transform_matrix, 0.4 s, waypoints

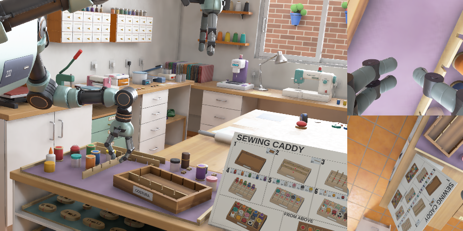R 623 3 1374, 0 0 -100, 0 100 0, 126, tips 0 -75 146, 12 74 147, -12 74 147. L 362 413 923, -9 7 -99, -97 24 11, 17, tips 0 18 145, 12 -17 146, -12 -17 146. Base. Camera 513 -1154 1436, 3 98 -21, 100 -1 7
right matrix: -1.000 0.000 -0.003 0.623 0.000 1.000 -0.002 0.003 0.003 -0.002 -1.000 1.374; gripper: 0.126; thumb: 0.000 -0.075 0.146; index: 0.012 0.074 0.147; middle: -0.012 0.074 0.147
left matrix: -0.241 -0.966 -0.091 0.362 -0.969 0.235 0.070 0.413 -0.046 0.105 -0.993 0.923; gripper: 0.017; thumb: 0.000 0.018 0.145; index: 0.012 -0.017 0.146; middle: -0.012 -0.017 0.146
base: 0.000 0.000 0.000

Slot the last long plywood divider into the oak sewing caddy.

right matrix: -1.000 0.000 -0.001 0.623 0.000 1.000 -0.001 0.003 0.001 -0.001 -1.000 1.374
left matrix: -0.470 -0.873 -0.130 0.314 -0.883 0.464 0.072 0.468 -0.002 0.149 -0.989 0.908; gripper: 0.018; thumb: 0.000 0.017 0.145
